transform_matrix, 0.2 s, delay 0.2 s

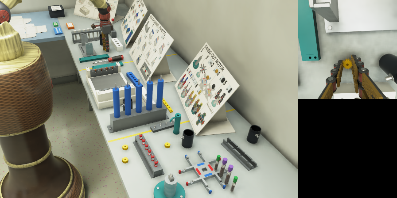R 604 463 21, 0 0 -100, -2 100 0, 21. Base. Camera 206 -1293 886, 31 75 -59, 93 -36 3
matrix: -1.000 -0.018 0.001 0.604 -0.018 1.000 -0.002 0.463 -0.001 -0.002 -1.000 0.021; gripper: 0.021
base: 0.000 0.000 0.000

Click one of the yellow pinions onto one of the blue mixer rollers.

matrix: -1.000 -0.018 0.002 0.604 -0.018 1.000 -0.002 0.464 -0.002 -0.002 -1.000 0.030; gripper: 0.000
